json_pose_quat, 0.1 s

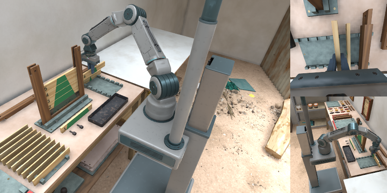R 618 -163 110, -1 0 -100, 100 -1 -1, 11. Base. Camera -167 770 827, 30 -74 -60, -89 -45 10
{"arm": {"position": [0.618, -0.163, 0.110], "rotation": [0.002, -0.710, -0.704, 0.003], "gripper": 0.011}, "base": [0.000, 0.000, 0.000]}

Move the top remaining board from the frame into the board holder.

{"arm": {"position": [0.617, -0.163, 0.062], "rotation": [0.001, -0.710, -0.704, 0.002], "gripper": 0.000}}
